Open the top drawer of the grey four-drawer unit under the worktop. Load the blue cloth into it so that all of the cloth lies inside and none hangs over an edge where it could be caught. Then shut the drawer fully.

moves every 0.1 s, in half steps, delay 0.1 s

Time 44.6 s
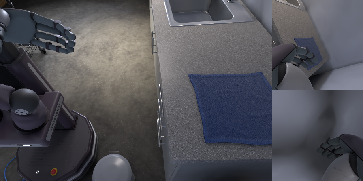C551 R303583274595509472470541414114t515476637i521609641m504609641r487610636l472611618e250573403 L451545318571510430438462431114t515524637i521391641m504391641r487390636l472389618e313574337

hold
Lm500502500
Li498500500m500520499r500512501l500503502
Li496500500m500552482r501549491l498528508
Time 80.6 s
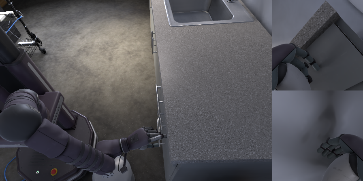C551 R303583274595509472470541414114t515476637i521609641m504609641r487610636l472611618e250574403 L519680318582553520448585488046t515500639i516414641m507465580r491468570l478468563e418594301

L516498503i499501500
Li499502500
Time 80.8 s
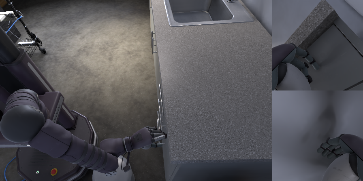C551 R303583274595509472470541414114t515476637i521609641m504609641r487610636l472611618e250574403 L521680318583553518448585489045t515500639i515414640m507465580r491468570l478468563e419595301

hold
hold
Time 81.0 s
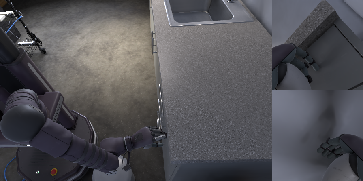C551 R303583274595509472470541414114t515476637i521609641m504609641r487610636l472611618e250574403 L521680318583553518448585489044t515500639i515417640m507465580r491468570l478468563e419595301

L502500501i500498501
L499500502
L490500502499498502500i500497501
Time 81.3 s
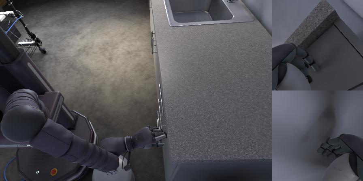C551 R303583274595509472470541414114t515476637i521609641m504609641r487610636l472611618e250574403 L521680318583553518448585489044t515500639i515418640m507465580r491468570l478468563e419595301

L477498502498498504500
L453492502498496508500i501497500
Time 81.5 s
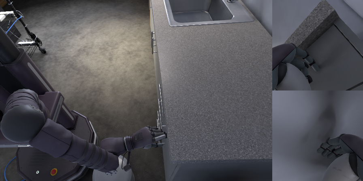C551 R304583274595509472470541414114t515476637i521609641m504609641r487610636l472611618e250574403 L520680318583553518448585489045t515500639i515415641m507465580r491468570l478468563e419594301

L429484499497496510500i501500500
L410472499496496513500i500501500
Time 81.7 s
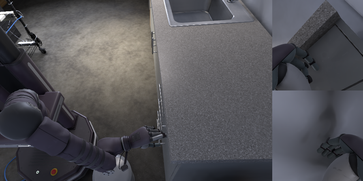C551 R304583274595509472470541414114t515476637i521609641m504609641r487610636l472611618e250574403 L515679318581556519446583488045t515500639i515414641m507465580r491468570l478468563e416590303

L398462500496494513500
L400458500496494513500
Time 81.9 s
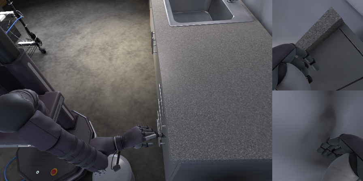C551 R304583274595509472470541414114t515476637i521609641m504609641r487610636l472611618e250574403 L506676318578559519442580486045t515500639i515415641m507465580r491468570l478468563e412583308

L412460502499496511500
L437468503498496508500
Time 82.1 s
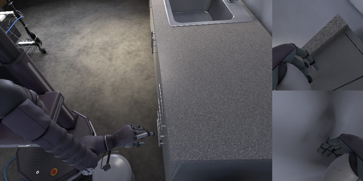C551 R303583274595509472470541414114t515476637i521609641m504609641r487610636l472611618e250574403 L497673318576562520440578484045t515500639i515415641m507465580r491468570l478468563e408576314

L457476501499498506500
L478486500
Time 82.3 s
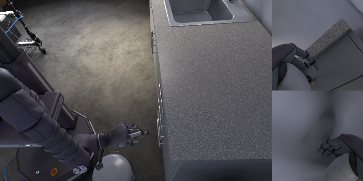C551 R303583274595509472470541414114t515476637i521609641m504609641r487610636l472611618e250574403 L493671318574564520438577483045t515500639i515415641m507465580r491468570l478468563e406572318

hold
hold
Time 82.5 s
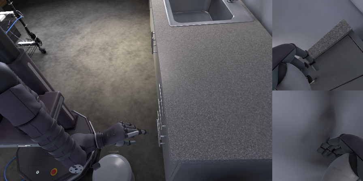C551 R303583274595509472470541414114t515476637i521609641m504609641r487610636l472611618e250574403 L492670318574565520438576483045t515500639i515415641m507465580r491468570l478468563e405571320

hold
hold
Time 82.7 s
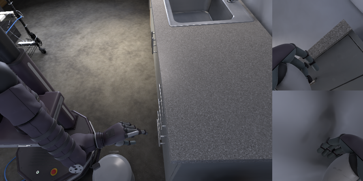C551 R303583274595509472470541414114t515476637i521609641m504609641r487610636l472611618e250574403 L492670318574565520438576483045t515500639i515415641m507465580r491468570l478468563e405571320

hold
hold
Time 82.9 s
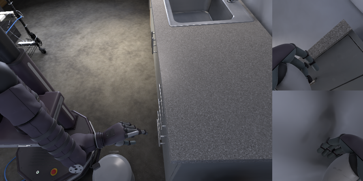C551 R303583274595509472470541414114t515476637i521609641m504609641r487610636l472611618e250574403 L492670318574565520438576483045t515500639i515415641m507465580r491468570l478468563e405571320

hold
hold
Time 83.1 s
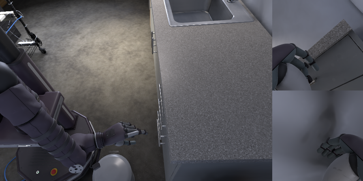C551 R303583274595509472470541414114t515476637i521609641m504609641r487610636l472611618e250574403 L492670318574565520438576483045t515500639i515415641m507465580r491468570l478468563e405571320

hold
hold
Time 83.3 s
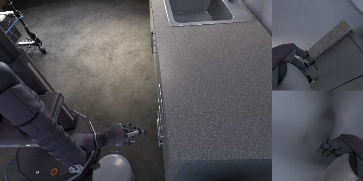C551 R303583274595509472470541414114t515476637i521609641m504609641r487610636l472611618e250574403 L492670318574565520438576483045t515500639i515415641m507465580r491468570l478468563e405571320

done
